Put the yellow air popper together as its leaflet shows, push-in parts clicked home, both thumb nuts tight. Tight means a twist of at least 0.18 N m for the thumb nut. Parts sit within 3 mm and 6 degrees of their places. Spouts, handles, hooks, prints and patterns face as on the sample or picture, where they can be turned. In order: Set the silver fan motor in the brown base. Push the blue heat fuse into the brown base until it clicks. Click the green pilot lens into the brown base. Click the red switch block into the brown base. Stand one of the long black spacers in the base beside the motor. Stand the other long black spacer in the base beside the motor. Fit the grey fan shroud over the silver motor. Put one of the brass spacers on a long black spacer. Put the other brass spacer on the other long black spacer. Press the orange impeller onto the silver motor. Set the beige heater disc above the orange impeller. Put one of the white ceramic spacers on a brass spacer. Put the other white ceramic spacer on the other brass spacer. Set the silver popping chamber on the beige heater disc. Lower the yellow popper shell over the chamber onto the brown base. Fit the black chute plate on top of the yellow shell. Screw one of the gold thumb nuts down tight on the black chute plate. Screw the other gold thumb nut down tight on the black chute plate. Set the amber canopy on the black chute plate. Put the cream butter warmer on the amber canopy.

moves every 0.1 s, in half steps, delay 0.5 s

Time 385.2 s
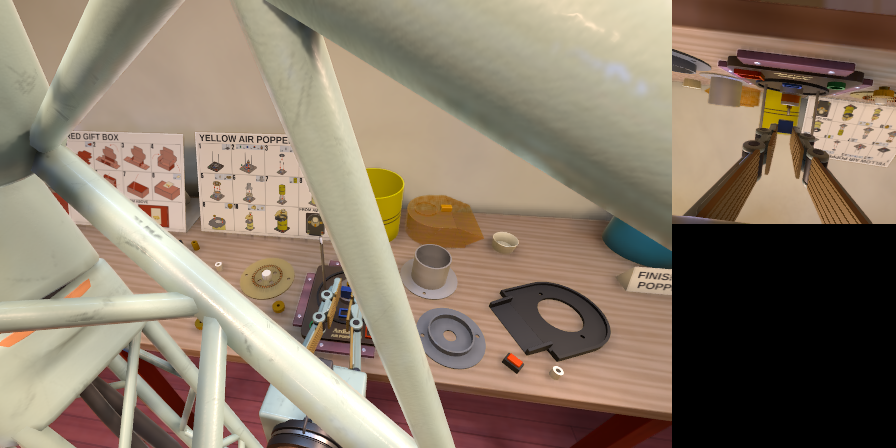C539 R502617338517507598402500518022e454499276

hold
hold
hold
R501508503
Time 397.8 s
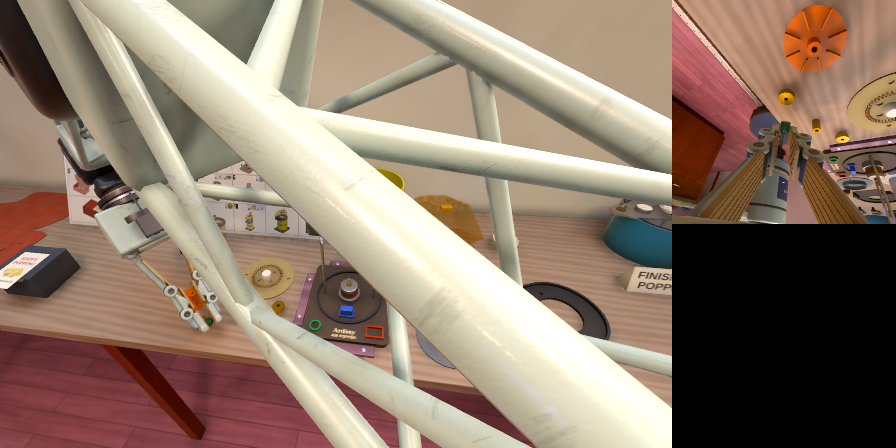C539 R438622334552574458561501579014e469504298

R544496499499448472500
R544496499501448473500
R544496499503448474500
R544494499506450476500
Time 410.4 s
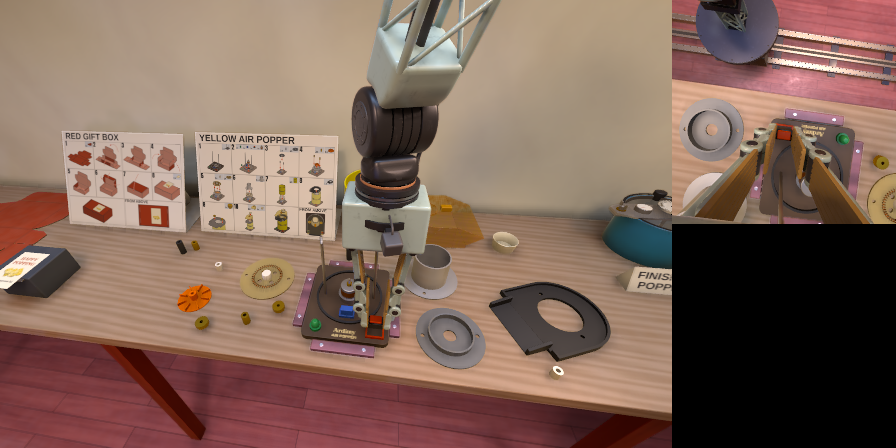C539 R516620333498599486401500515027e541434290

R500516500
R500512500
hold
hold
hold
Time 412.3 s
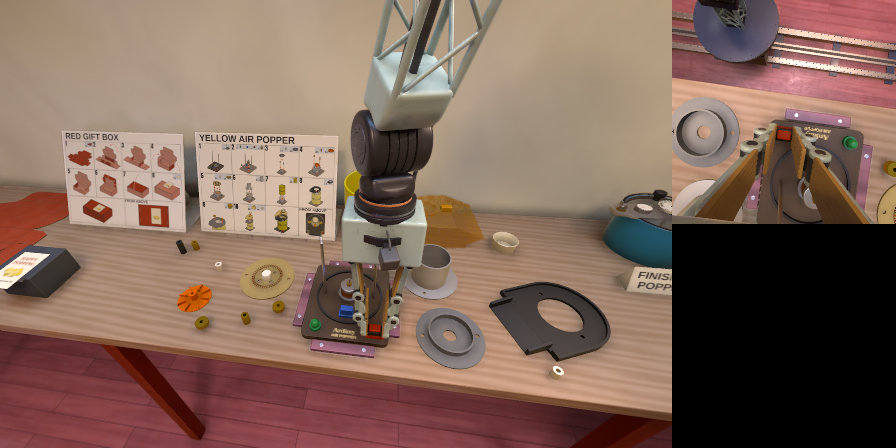C539 R516627333498599486401500515027e539438295

R500496500
R500484500
R500464500
R500432500502500501500
R500406500503500499500
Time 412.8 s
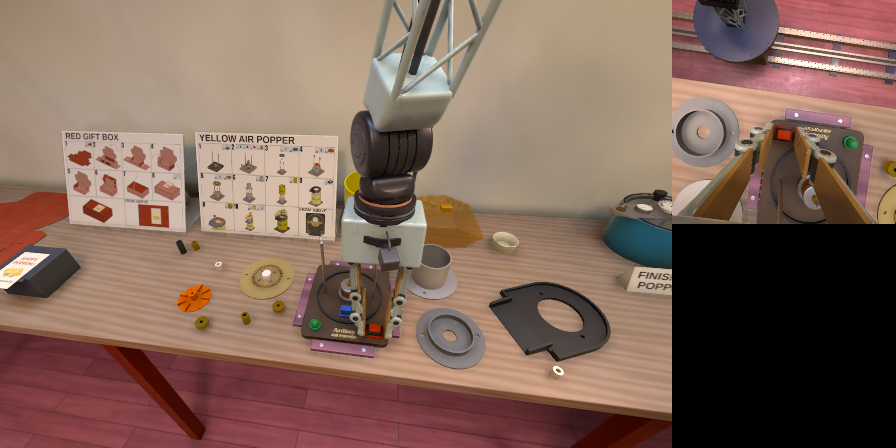C539 R516627333498599486401500515037e538438295

R500392500503500499500
R499392502503500499500
R498394508501500498500
R497396519501500498500
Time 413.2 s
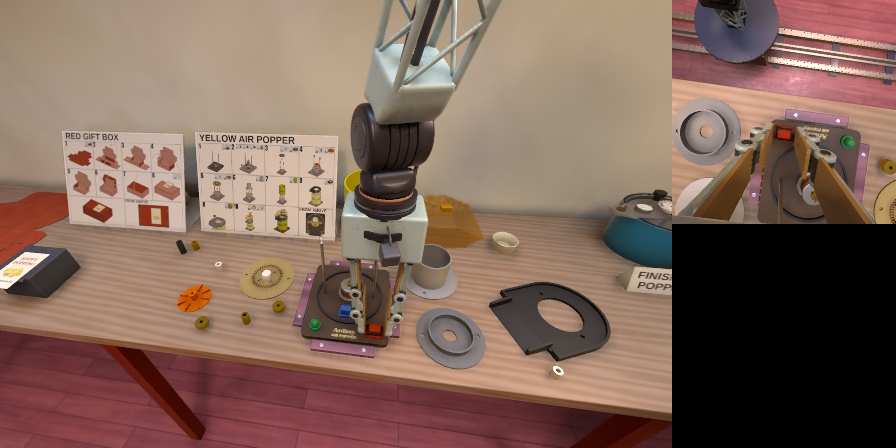C539 R516622333498599486401500515037e541433289

R492412544503500499500
R487432566503500499494
R482464588501500498500
R480488601502500496500
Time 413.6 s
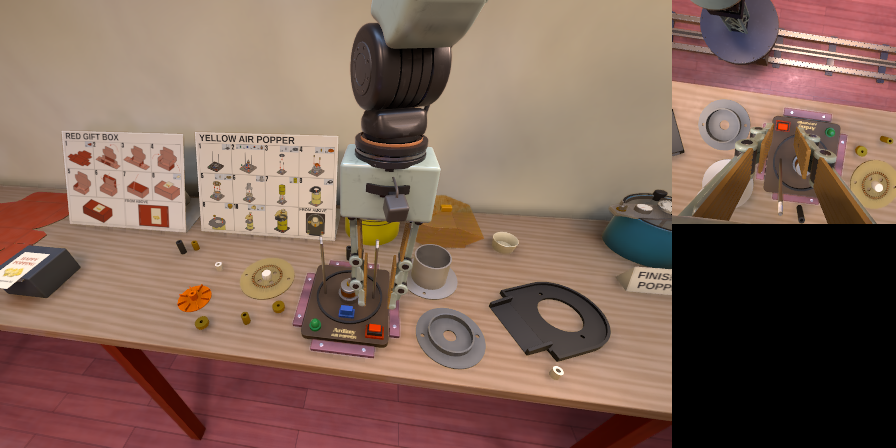C539 R516599333498599490401499515037e547421273

R479512607504500497500
R480526605504500500500
R481540603506500501500
R481552599509500500500
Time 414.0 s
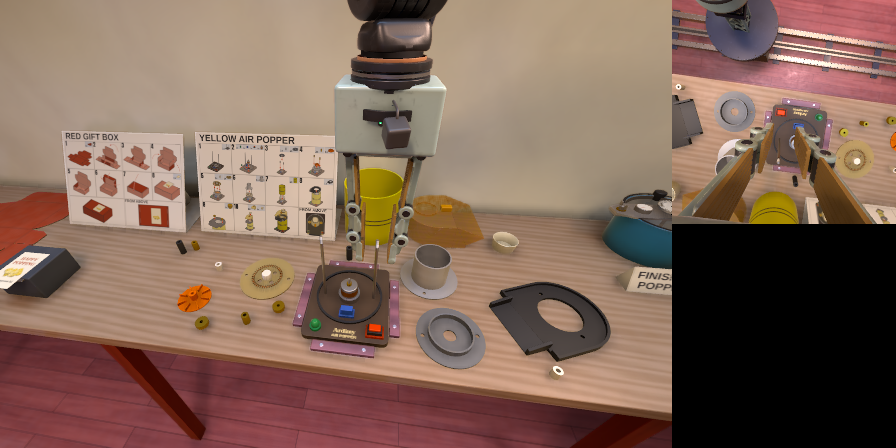C539 R514581343498600492401499515031e549419270

R482566588509500500500
R484580576509500500500
R489592555509500500500
R492600536509500500500
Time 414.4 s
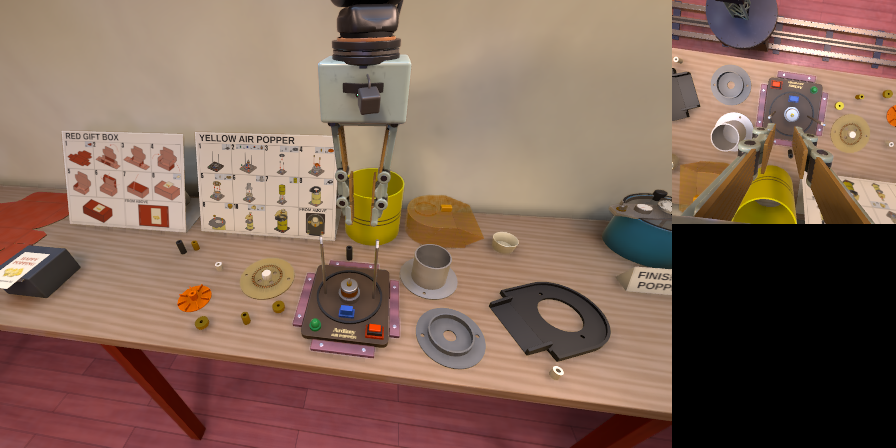C539 R510583365499600493401501515031e545429286

R496594520509500500500
R497582510
R499558502506500501500
R500538500
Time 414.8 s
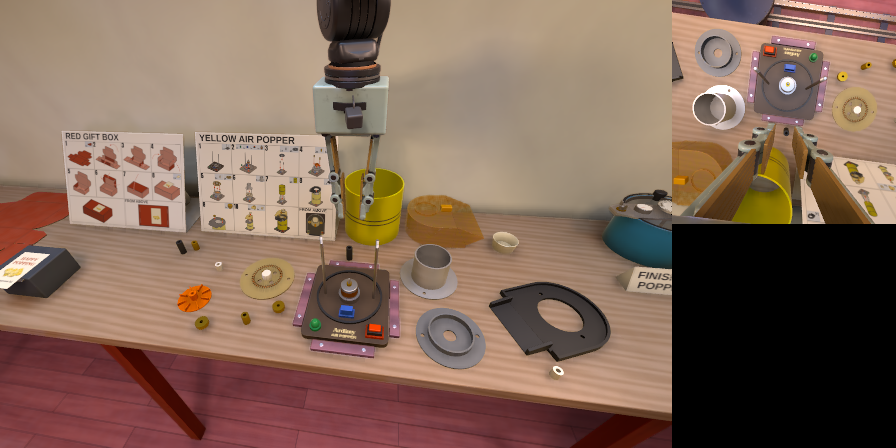C539 R506597383500600496401501515031e540443300

R501516498
hold
R500500500
hold
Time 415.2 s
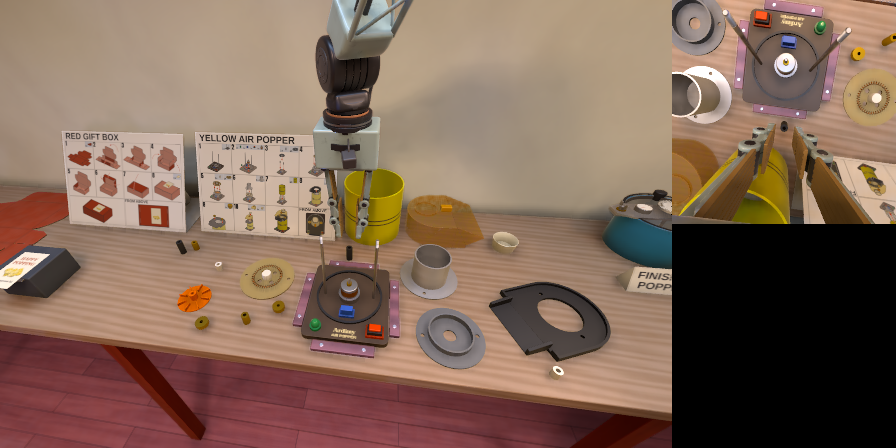C539 R505617387500600499401501515031e536451308

hold
hold
R500516500
R500534500
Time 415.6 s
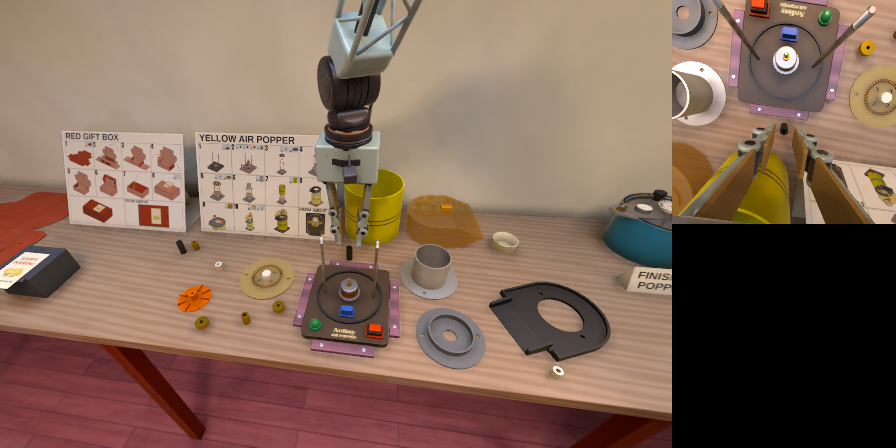C539 R505619386500600500401500515031e536451308

R500548500
R501548498
R500540500
R500526500500500500469
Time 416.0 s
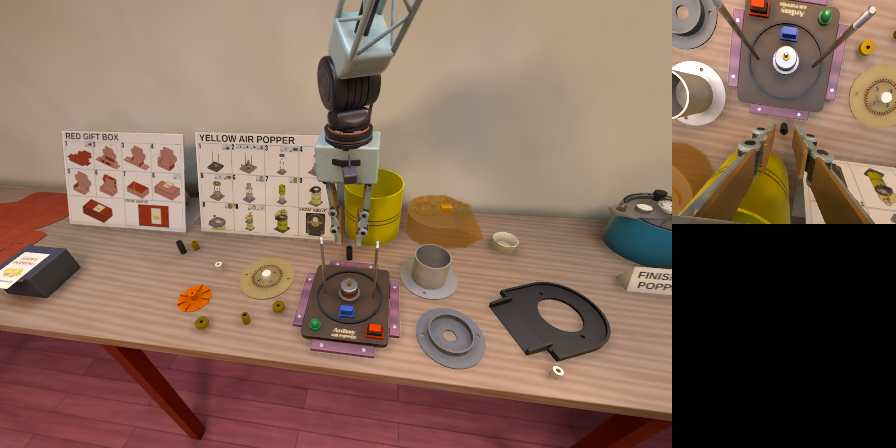C539 R505619386500600500401500515031e536452308

R500510500
hold
hold
hold
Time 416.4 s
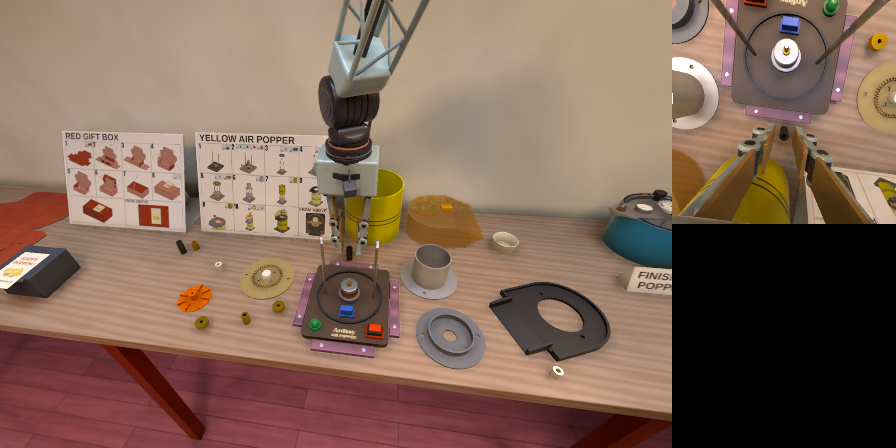C539 R505629386500600500401500515031e534458313

hold
R500498500
R501484498
R501462494
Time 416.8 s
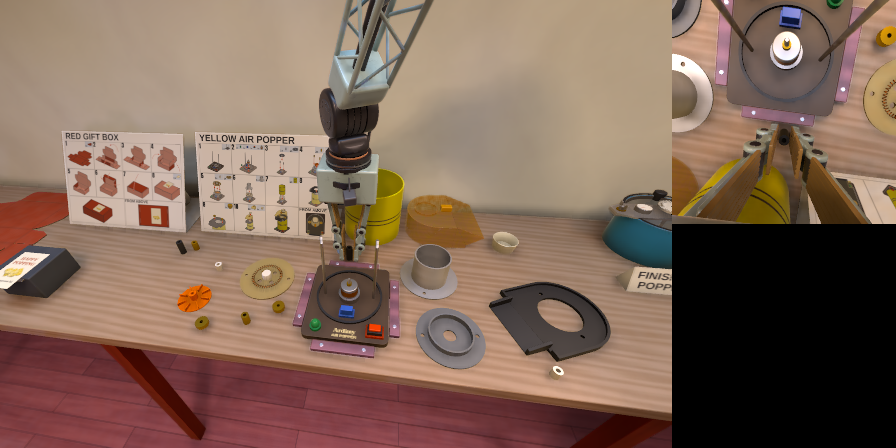C539 R505631386500600500401500515015e534458313

R507432479
R514410462
R519398444
R522398434
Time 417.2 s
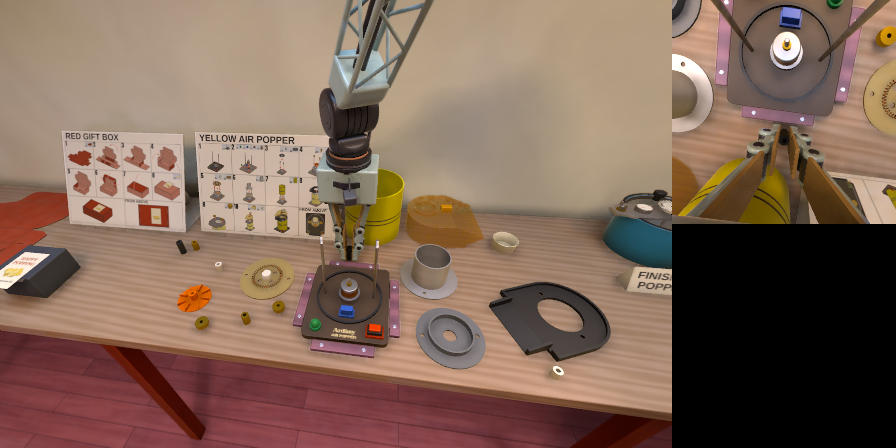C539 R505631386500600500401500515014e534458313

R523398431
R525398432
R524400434
R523402433
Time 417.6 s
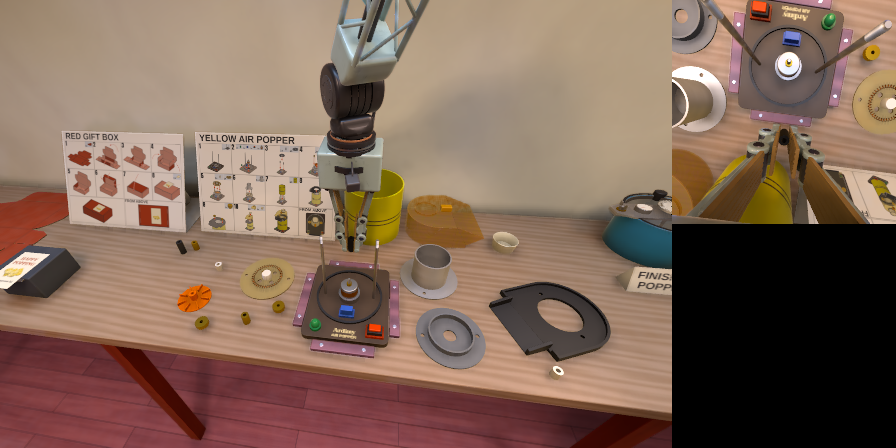C539 R508612379499600502401499515014e539443301

R521416441
R518434450
R512468465
R506494480
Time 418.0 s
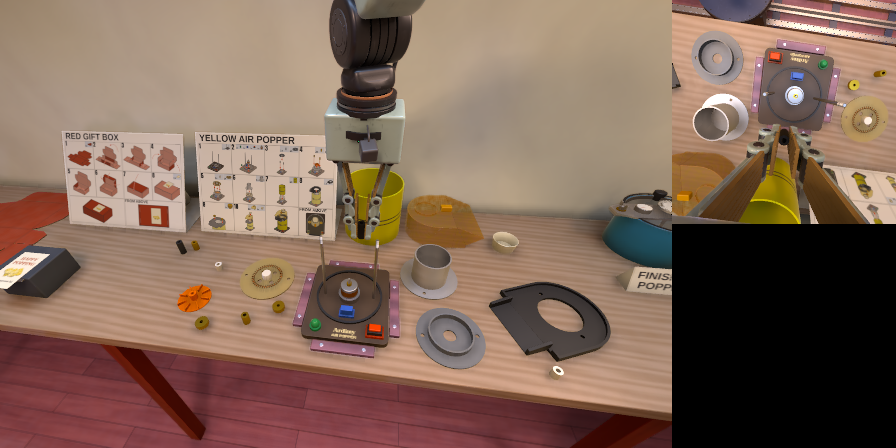C539 R513593366499600502401499515014e546426282

hold
hold
hold
R500516500
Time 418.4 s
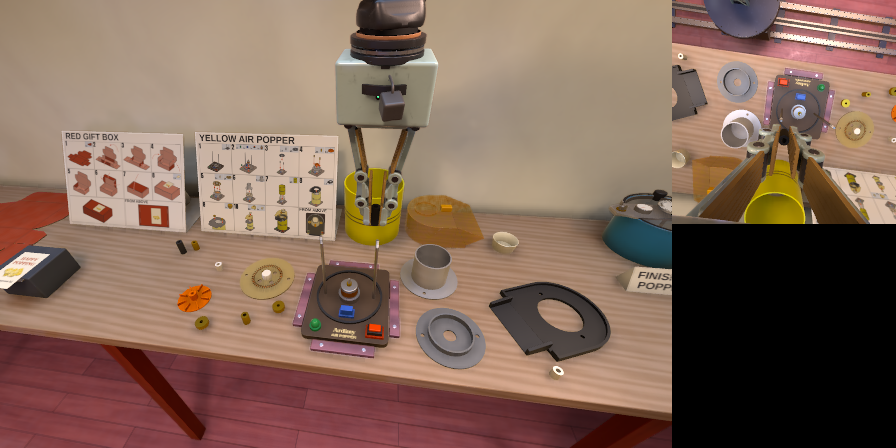C539 R517576353500600501401499515014e551417268

R500532500
R500542500
R500538500
R500528500502500501500
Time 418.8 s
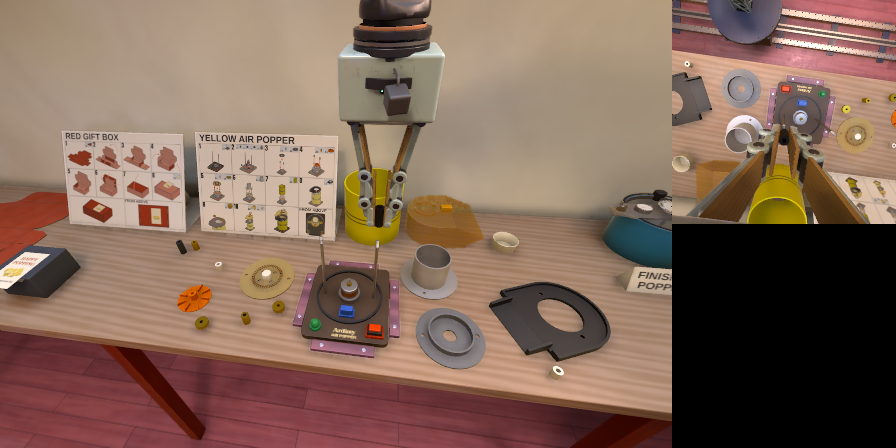C539 R517577353500600500401500515014e551417269

R500516500
R501506498
hold
R500500500
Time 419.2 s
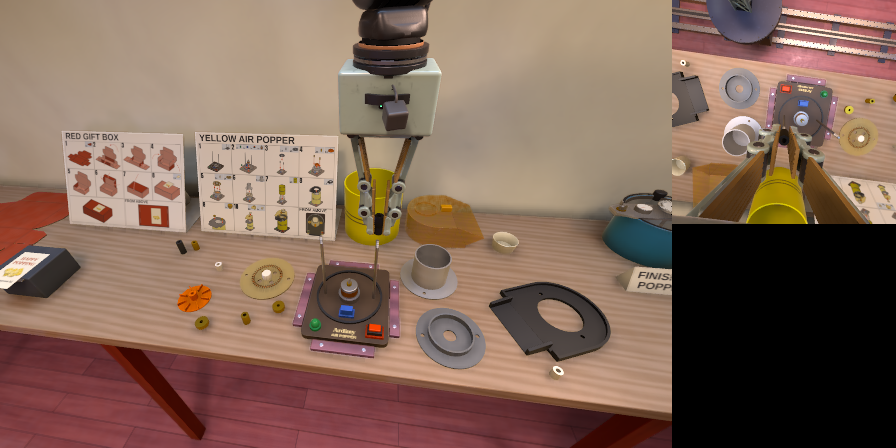C539 R517584353500600499401500515014e549420273

hold
R500502500
R500508500
R498514499
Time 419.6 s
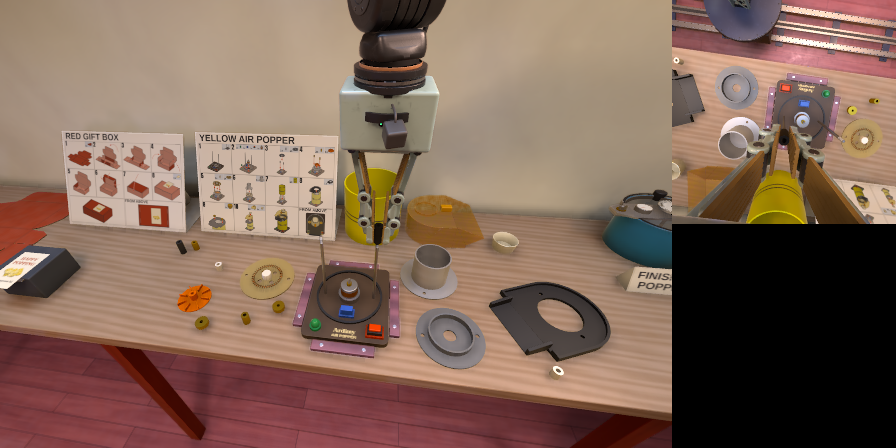C539 R517587353500600500401500515014e549421274

R498516499
R500514500
R500512500
R500510500
hold
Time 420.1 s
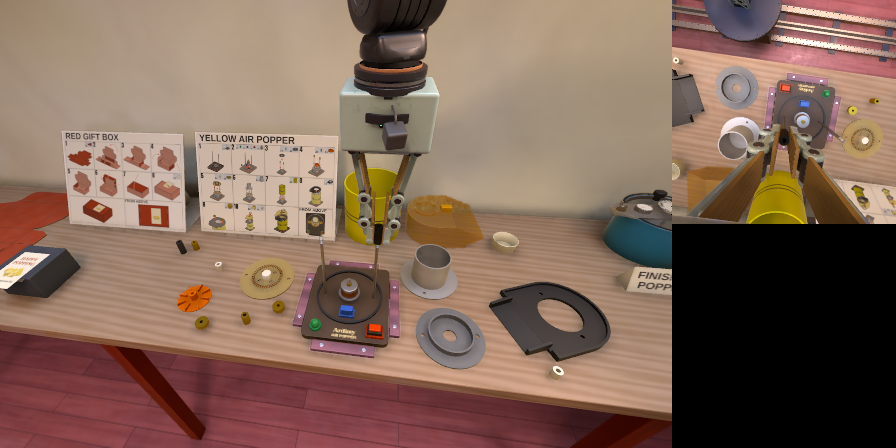C539 R517588353500600500401500515014e549421275

hold
hold
R500512500
R500528500
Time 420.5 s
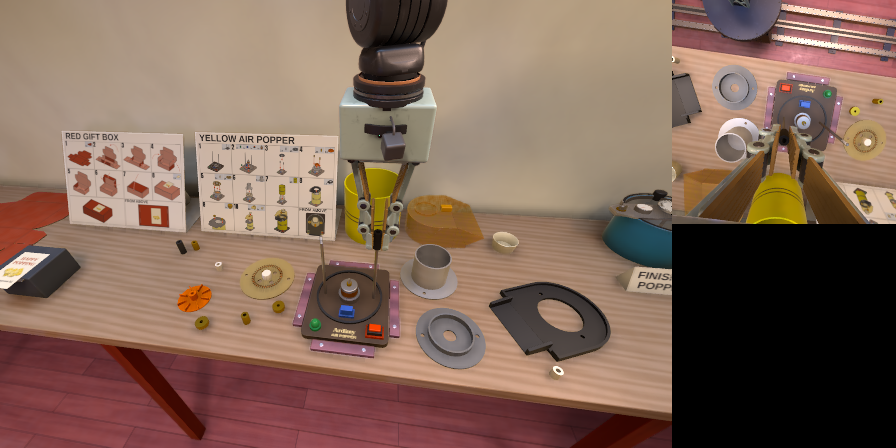C539 R517591353500600500401500515014e548422276

R500548500
R500560500
R500568500
R500568500
R500568500
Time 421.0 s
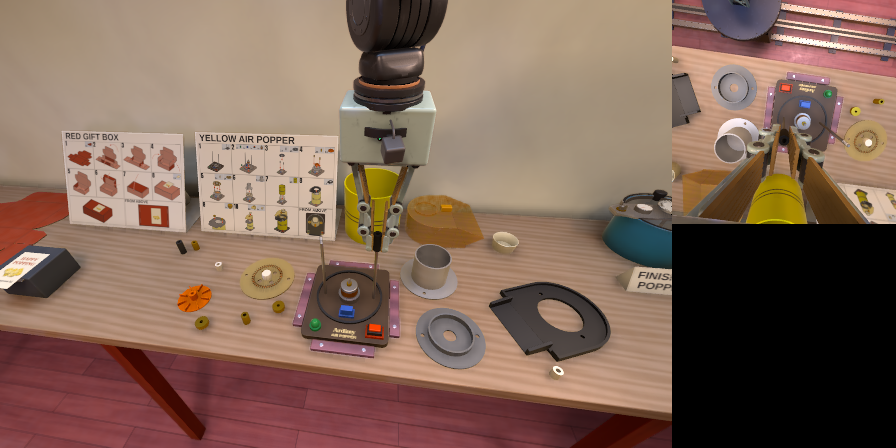C539 R517593353500600500401500515014e547424278

R500568500
R500564500
R500560500
R501546498
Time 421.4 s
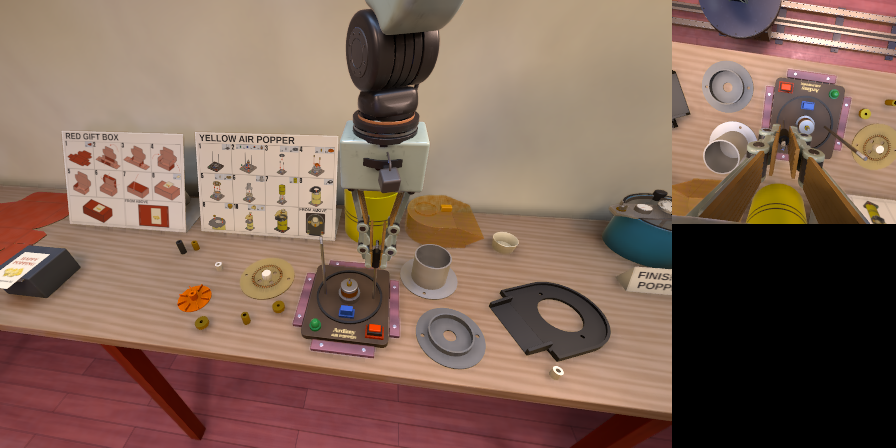C539 R517606353500600499401500515014e544430286

R500532500
R500520500
R500516500
hold
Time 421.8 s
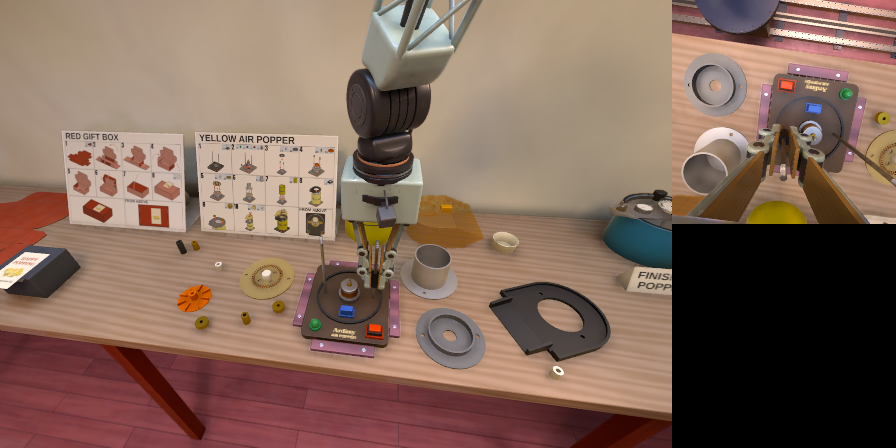C539 R517621353500600499401500515014e540438295

hold
hold
R500500500500500500510
hold
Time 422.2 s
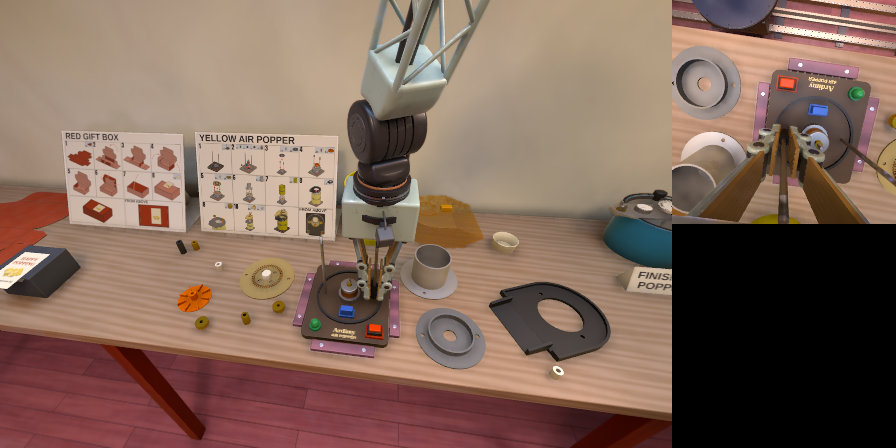C539 R517628353500600500401500515014e539441298

hold
hold
hold
hold
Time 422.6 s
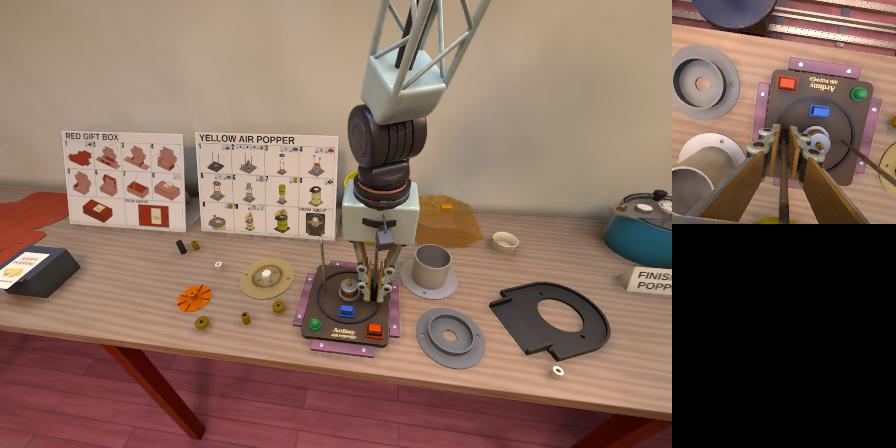C539 R517628353500600500401500515014e539441298

R499492502
R499478502
R500450500
R501420498500502500500
R500396500500508500500
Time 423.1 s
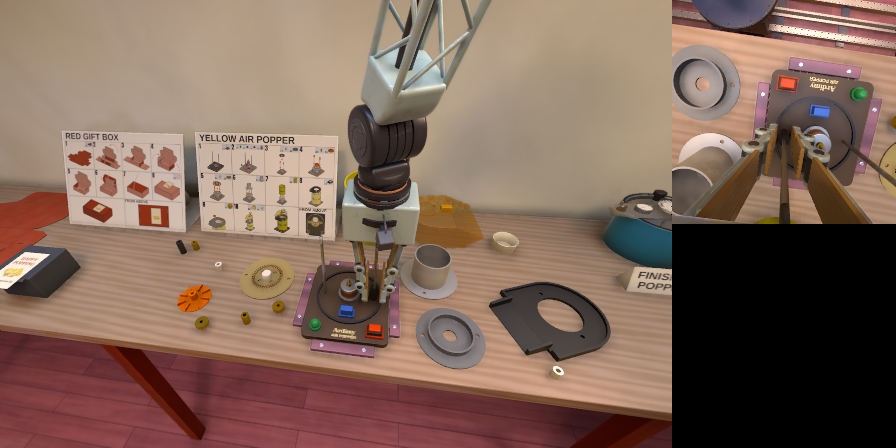C539 R517628353500600500401500515024e539441298

R500386500498514499500
R500384500498518499500
R500382500498520499500
R489388503498520499500
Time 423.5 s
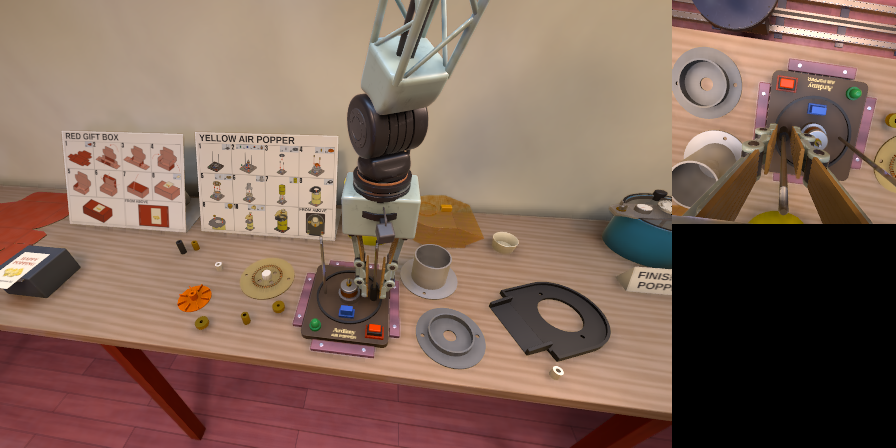C539 R517621353500600500401500515024e542435292

R470398509497522501500
R442432519497522501507
R414480533498522499500
R394520541498522499500
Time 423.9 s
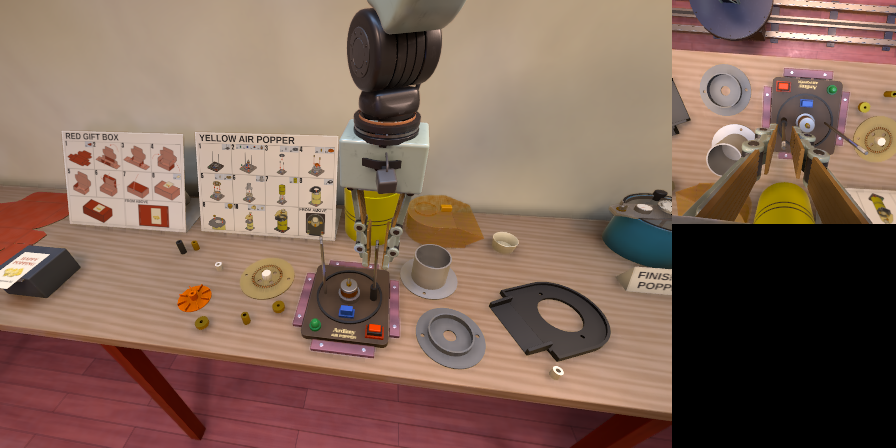C539 R517593353500600501404499527024e548423276

R387532541498522499500
R389530538499522502500
R388530540501520503500
R388530540503520504500
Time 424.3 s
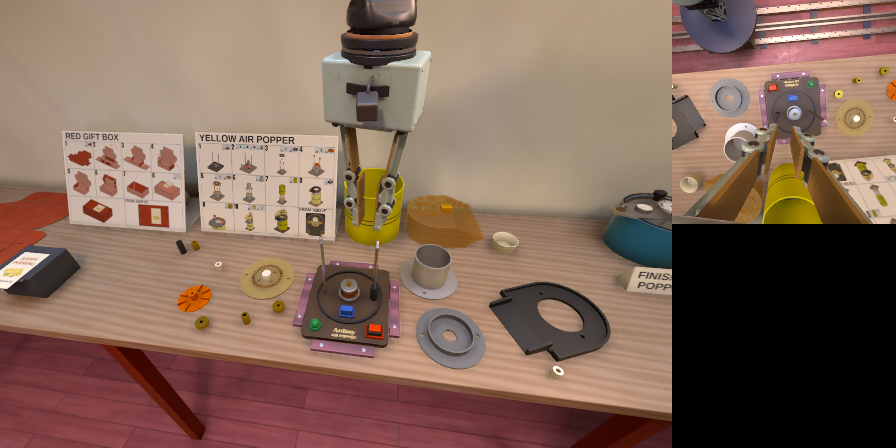C539 R509577356499600501409499541027e545420272

R388530540503522504500
R388532540503522504500
R390532541503522504500
R388532540503522504500
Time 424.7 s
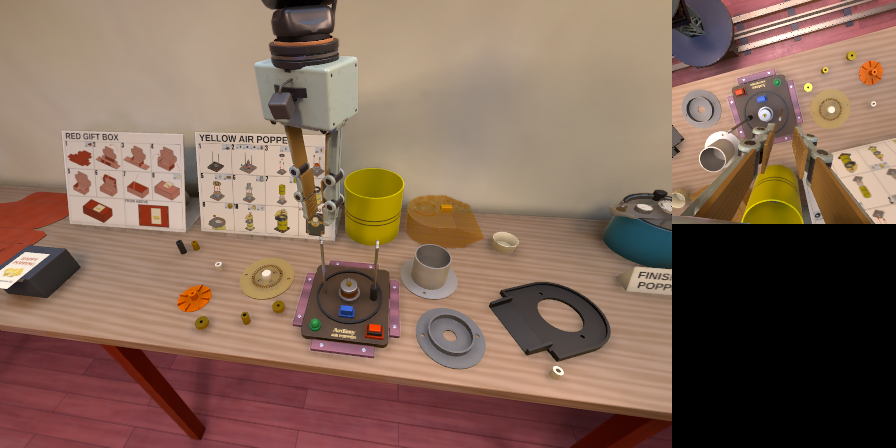C539 R482583365501600499417502556031e530432282

R388532540503522504500
R388532540503522504500
R388532540504522505500
R387532541504520505500
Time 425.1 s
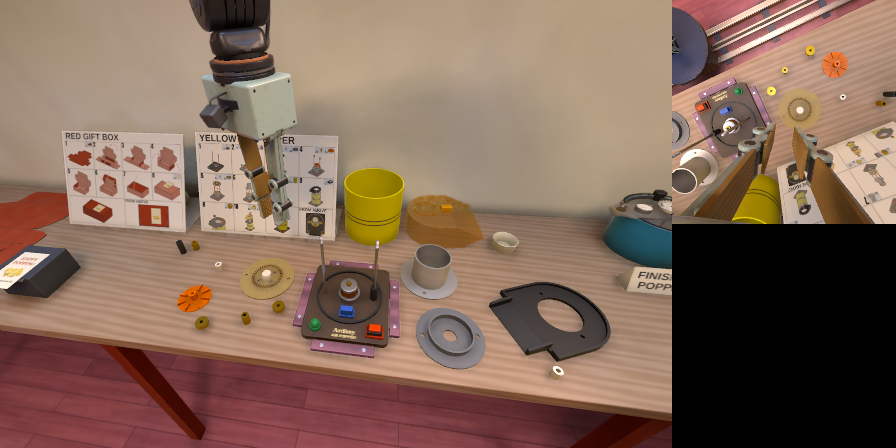C539 R459589373502600499428502569031e515445290

R387532541503520504500
R390534541503522504500
R396534537503522504500
R402532534504518505500
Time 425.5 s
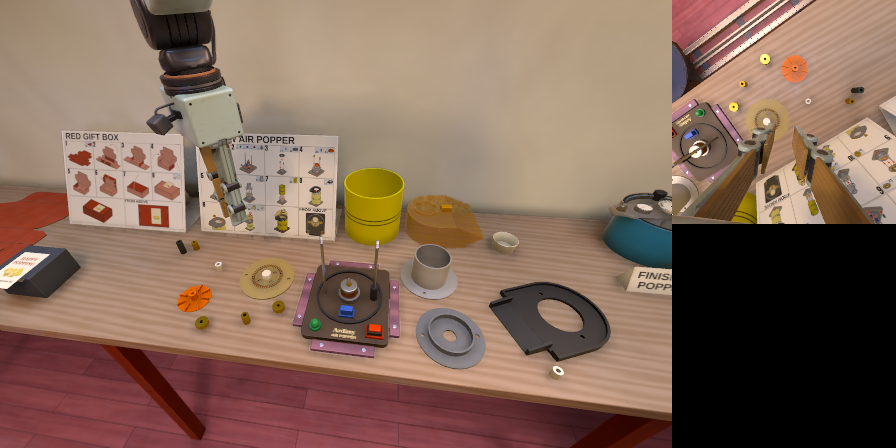C539 R438594381502600499438502579031e501462298

R415540532504514505500
R429544527503514504500
R446554521503512504500
R467568512
